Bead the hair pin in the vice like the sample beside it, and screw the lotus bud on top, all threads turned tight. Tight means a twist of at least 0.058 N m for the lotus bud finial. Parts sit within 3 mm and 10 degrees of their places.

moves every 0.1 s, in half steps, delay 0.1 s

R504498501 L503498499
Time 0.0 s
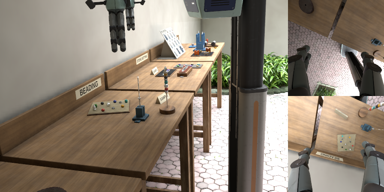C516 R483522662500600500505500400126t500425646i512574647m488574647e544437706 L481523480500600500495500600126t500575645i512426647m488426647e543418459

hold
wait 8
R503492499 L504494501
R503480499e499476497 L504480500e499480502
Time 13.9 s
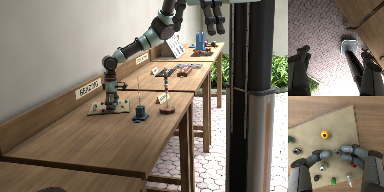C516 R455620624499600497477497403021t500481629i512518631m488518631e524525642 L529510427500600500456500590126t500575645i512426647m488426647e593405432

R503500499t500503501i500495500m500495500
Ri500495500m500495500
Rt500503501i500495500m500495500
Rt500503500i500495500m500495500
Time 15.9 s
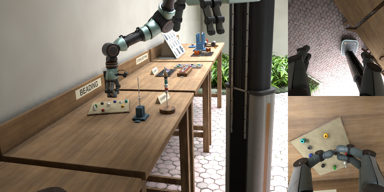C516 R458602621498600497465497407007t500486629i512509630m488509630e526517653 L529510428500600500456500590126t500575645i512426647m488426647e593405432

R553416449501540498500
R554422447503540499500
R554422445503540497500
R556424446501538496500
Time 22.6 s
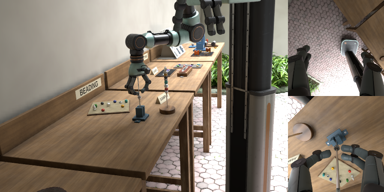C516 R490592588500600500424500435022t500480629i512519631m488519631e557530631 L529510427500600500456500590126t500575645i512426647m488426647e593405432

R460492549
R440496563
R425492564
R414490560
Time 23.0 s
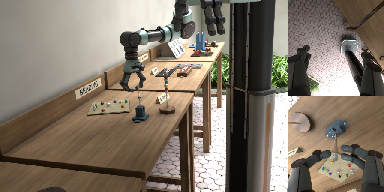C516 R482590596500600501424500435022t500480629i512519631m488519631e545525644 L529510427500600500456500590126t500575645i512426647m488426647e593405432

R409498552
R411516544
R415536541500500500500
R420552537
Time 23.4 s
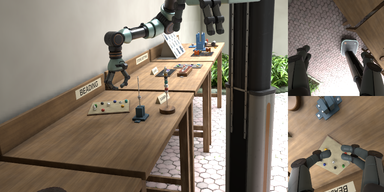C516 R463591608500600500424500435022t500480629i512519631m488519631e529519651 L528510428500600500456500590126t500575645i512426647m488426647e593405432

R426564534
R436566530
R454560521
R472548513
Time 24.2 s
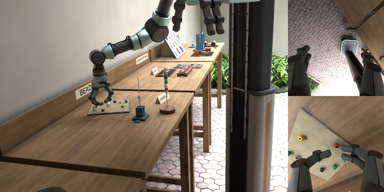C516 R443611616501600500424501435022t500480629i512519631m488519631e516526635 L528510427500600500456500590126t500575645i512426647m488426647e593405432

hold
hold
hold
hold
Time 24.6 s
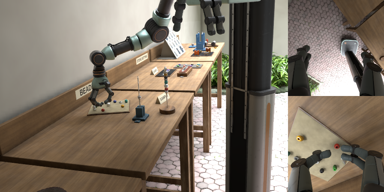C516 R443612616500600500424500435022t500480629i512519631m488519631e516527634 L529510428500600500456500590126t500575645i512426647m488426647e593405432

hold
R502510501
R500524500
R500532500
R501530498
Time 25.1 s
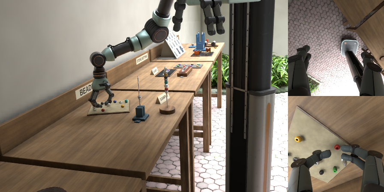C516 R443614616500600500424500435022t500480629i512519631m488519631e515527633 L529510428500600500456500590126t500575645i512426647m488426647e593405432

R502522501
R502514501
R502508501
hold
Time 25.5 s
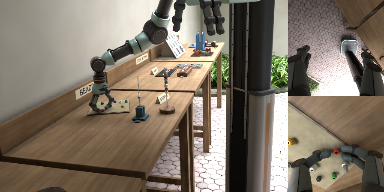C516 R443620616500600500424500435022t500480629i512519631m488519631e514528630 L528510427500600500456500590126t500575645i512426647m488426647e593405432

hold
R502500501
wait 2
Rt500504501i500496500m500496500
Ri500495500m500495500
Rt500504500i500495500m500495500
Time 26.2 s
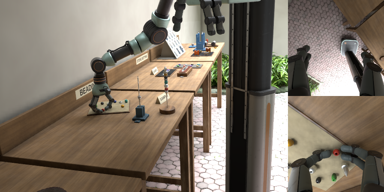C516 R443620616500600500424500435019t500482629i512517631m488518631e514528629 L529510427500600500456500590126t500575645i512426647m488426647e593405432

Rt500504500i500495500m500495500
Ri500495500m500495500
Rt500503500i500495500m500495500
Rt500498500i500501500m500495500
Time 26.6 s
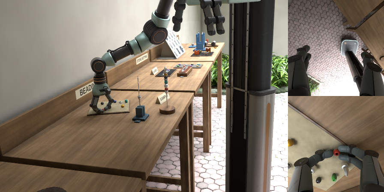C516 R443620616500600500424500435009t500486630i512512631m488512631e514528629 L529510427500600500456500590126t500575645i512426647m488426647e593405432

Rt500499500i500499500m500499500
Rt500502499i500498499m500499499
Rt500504498i500497499
R502496501
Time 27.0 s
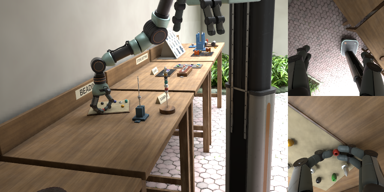C516 R443620616500600500424500435009t500485630i512512631m488510631e514528629 L529510427500600500456500590126t500575645i512426647m488426647e593405432

R502482501i500497499m500499499
R502462501m500498499
R510438495
R521420489
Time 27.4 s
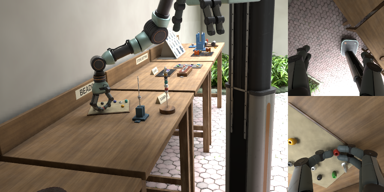C516 R443617616500600500424500435008t500486629i512511631m488510630e515528631 L528510427500600500456500590126t500575645i512426647m488426647e593405432

R539412476
R553414466t500503499i500497498
R564422460i500496498m500498499
R570426455
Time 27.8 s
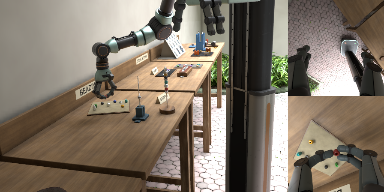C516 R451598610500600500424500435007t500486629i512511631m488510630e523523644 L529510428500600500456500590126t500575645i512426647m488426647e593405432

R572430454t500504498m500497499
R574430455
R576434456
R578438456
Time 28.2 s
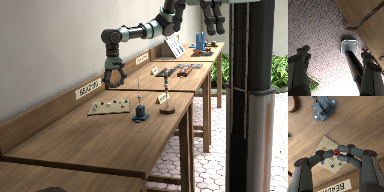C516 R464585602500600501424500435006t500487629i512510630m488509630e529521649 L529510427500600500456500590126t500575645i512426647m488426647e593405432

R580442455
R580446457
R570456462
R558470470
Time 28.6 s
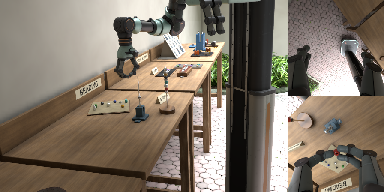C516 R480573593500600500424500435006t500487629i512510630m488509630e538522648 L529510428500600500456500590126t500575645i512426647m488426647e593405432

R539486480
R526498488
R512502496
R504504500
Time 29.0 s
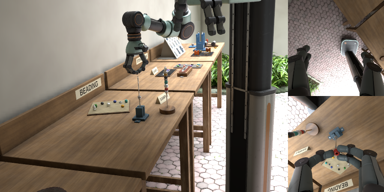C516 R489569588500600500424500435006t500487629i512510630m488509630e547527640 L529510427500600500456500590126t500575645i512426647m488426647e593405432

hold
hold
hold
R502504501
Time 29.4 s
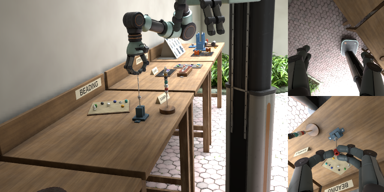C516 R490570588500600500424500435006t500487629i512510630m488509630e548528639 L529510427500600500456500590126t500575645i512426647m488426647e593405432

R501510503
R501512503
R501512503
R502516501
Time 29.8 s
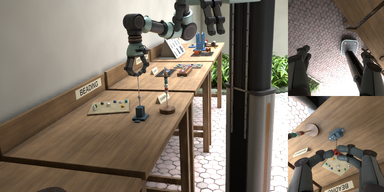C516 R490572588500600500424500435006t500487629i512510630m488509630e550528638 L529510427500600500456500590126t500575645i512426647m488426647e593405432

R502522501
R502536501
R501550503
R501564503t500502499
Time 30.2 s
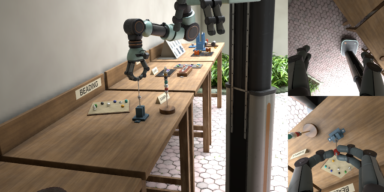C516 R490578588500600500424500435005t500487629i512510630m488509630e552529636 L529510427500600500456500590126t500575645i512426647m488426647e593405432

R502564501
R502556501
R502542501
R501522503
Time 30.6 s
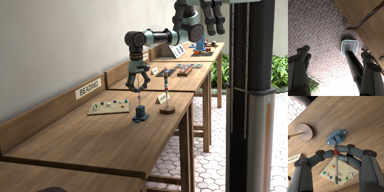C516 R490592588500600500424501435006t500487629i512510630m488509630e557530630 L529510427500600500456500590126t500575645i512426647m488426647e593405432

hold
hold
hold
Rt500501499i500498499m500499499
Rt500499500i500499500m500499500
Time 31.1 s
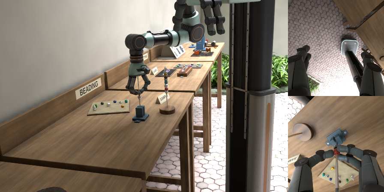C516 R490593588500600500424500435006t500487629i512510630m488509630e557530630 L529510427500600500456500590126t500575645i512426647m488426647e593405432

Rt500498500i500502500m500502500
Rt500497500i500503500m500503500
Rt500496500i500505500m500505500
Rt500493500i500509500m500510500
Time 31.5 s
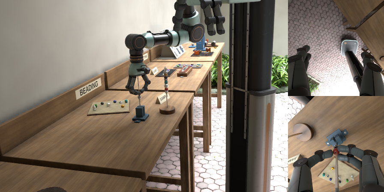C516 R490593588500600500424500435010t500484629i512512630m488511630e557530630 L529510427500600500456500590126t500575645i512426647m488426647e593405432

Rt500495500
hold
hold
hold
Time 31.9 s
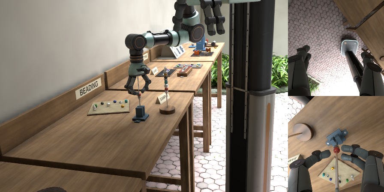C516 R490593588500600500424500435024t500479629i512520630m488519630e557530630 L529510427500600500456500590126t500575645i512426647m488426647e593405432

Rm500501500
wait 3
R498494506
R491484514
R475482533
R455490558
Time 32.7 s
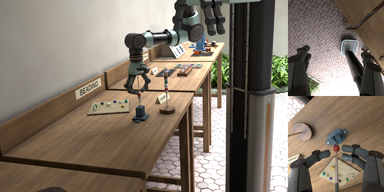C516 R489591589500600500424500435025t500479629i512520631m488520630e553529636 L529510427500600500456500590126t500575645i512426647m488426647e593405432

R437492577500502500500
R430482585
R426480590
R426492590500502500500
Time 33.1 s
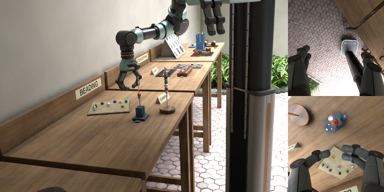C516 R477589602500600500424500435025t500479629i512520631m488520630e538519652 L529510427500600500456500590126t500575645i512426647m488426647e593405432

R428514586500504500500
R430534581499504502500
R434550576499504502500
R439564573500504500500
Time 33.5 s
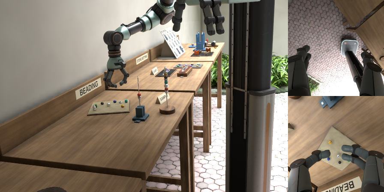C516 R460593622500600500422500437025t500479629i512520630m488520630e524508660 L529510428500600500456500590126t500575645i512426647m488426647e593405432

R446570565500504500500
R455568552
R471554532
R487540517
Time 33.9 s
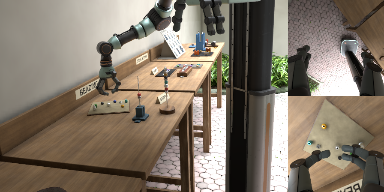C516 R450605634501600499420500439025t500479629i512520630m488520630e520515653 L528510428500600500456500590126t500575645i512426647m488426647e593405432

R497524508
R501512503
R502504501
hold
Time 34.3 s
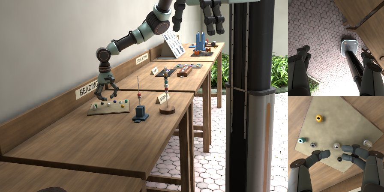C516 R447611636501600500421500439025t500479629i512520630m488520630e518518648 L529510427500600500456500590126t500575645i512426647m488426647e593405432

hold
hold
hold
hold
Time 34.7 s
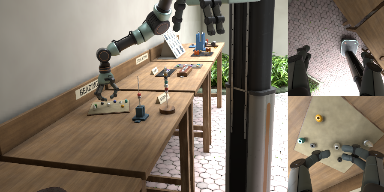C516 R447612636500600500421500439025t500479629i512520630m488520630e518519648 L528510428500600500456500590126t500575645i512426647m488426647e593405432

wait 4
R501510498
R501522498
R503530499
R502530501
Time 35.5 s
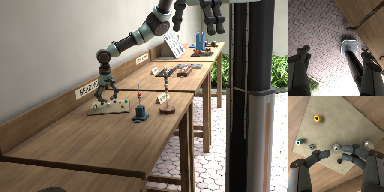C516 R448615636501600500421500439025t500479629i512520630m488520630e517521645 L529510428500600500456500590126t500575645i512426647m488426647e593405432

R502524501
R500514500
R502506501
R502504501
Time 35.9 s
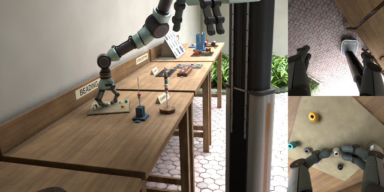C516 R447619636501600500421500439025t500479629i512520630m488520630e517522642 L528510427500600500456500590126t500575645i512426647m488426647e593405432

hold
hold
hold
Rt500505500i500495500m500495500
hold
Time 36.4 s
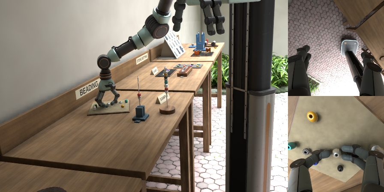C516 R447620636500600500421500439025t500479629i512520630m488520630e516523642 L529510428500600500456500590126t500575645i512426647m488426647e593405432

Ri500495500
Rt500503500i500495500m500495500
Ri500495500m500495500
Rt500498500i500499500
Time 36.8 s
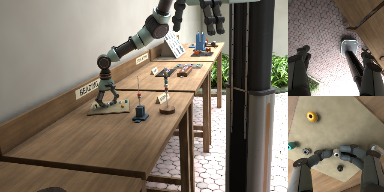C516 R447620636500600500421500439015t500483629i512515631m488515630e516523642 L529510428500600500456500590126t500575645i512426647m488426647e593405432

Rt500499499m500500499
Rt500502498i500499499m500500499
Rt500504498i500498498m500500499
Rt500502499i500499499m500501500
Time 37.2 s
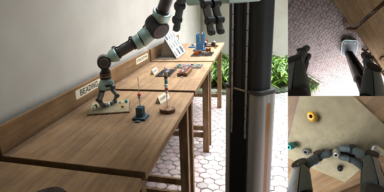C516 R447620636500600500421500439014t500483629i512514631m488514630e516523642 L529510428500600500456500590126t500575645i512426647m488426647e593405432

R502488501t500502500i500498499m500499500
R502470501m500498500
R507444494
R515420482t500502499
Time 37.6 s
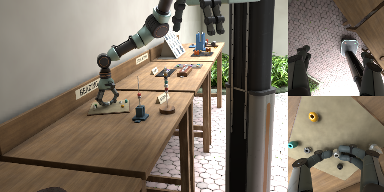C516 R447618636500600500421500439013t500483629i512514630m488514630e517522644 L528510427500600500456500590126t500575645i512426647m488426647e593405432

R528410465t500503499i500497500m500498499
R542412449500498500500
R553416436i500497499m500497498
R558420430500498500500m500497499
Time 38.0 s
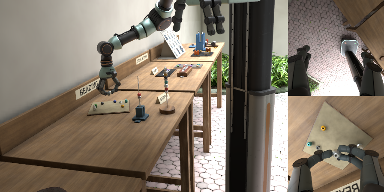C516 R452601629500600500421500439012t500484629i512513631m488513630e522513655 L529510428500600500456500590126t500575645i512426647m488426647e593405432

R559424426498496499500t500504498i500497499
R559430426
R562434425498498499500
R566438426500498500500
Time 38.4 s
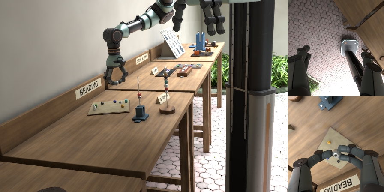C516 R466583612500600500422500437012t500484629i512513631m488513630e525506663 L529510427500600500456500590126t500575645i512426647m488426647e593405432

R569444428
R572448426499498497500
R571456430499498497500
R563468438500498500500
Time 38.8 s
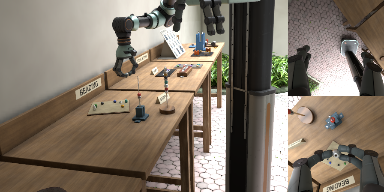C516 R479573599500600500423500436012t500484629i512513631m488513630e532513658 L529510428500600500456500590126t500575645i512426647m488426647e593405432

R550482452
R533494469
R519502484
R508506495
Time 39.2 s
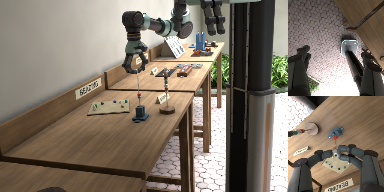C516 R489569588500600500424500436012t500484629i512513631m488513630e546526642 L529510427500600500456500590126t500575645i512426647m488426647e593405432

hold
hold
R501500503
R501500503
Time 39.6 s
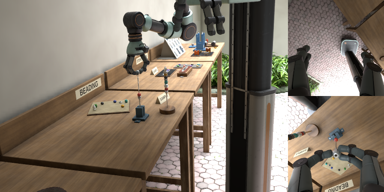C516 R490570588500600500424500435012t500484629i512513631m488513630e549528638 L529510427500600500456500590126t500575645i512426647m488426647e593405432

hold
hold
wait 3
R501500503
hold
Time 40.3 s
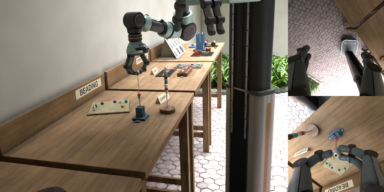C516 R490570588500600500424500435012t500484629i512513631m488513630e549528639 L529510427500600500456500590126t500575645i512426647m488426647e593405432

hold
hold
R501504503
R503508503
R504510501
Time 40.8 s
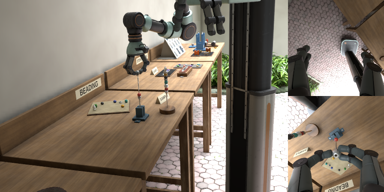C516 R490571588500600500424500435012t500484629i512513631m488513630e549528639 L529510427500600500456500590126t500575645i512426647m488426647e593405432

R502510501
R502512501
R501518503
R502532501
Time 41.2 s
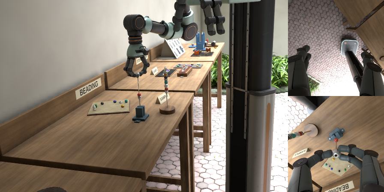C516 R490574588500600500424500435012t500484629i512513631m488513630e551528637 L529510427500600500456500590126t500575645i512426647m488426647e593405432

R502546501
R502558501
R501560503
R501552503
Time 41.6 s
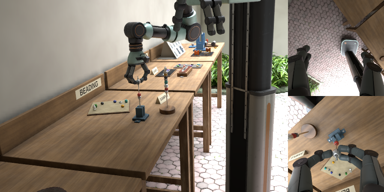C516 R490582588500600500424500435012t500484629i512513631m488513630e554529634 L529510427500600500456500590126t500575645i512426647m488426647e593405432

R501538503
R502522501
hold
hold
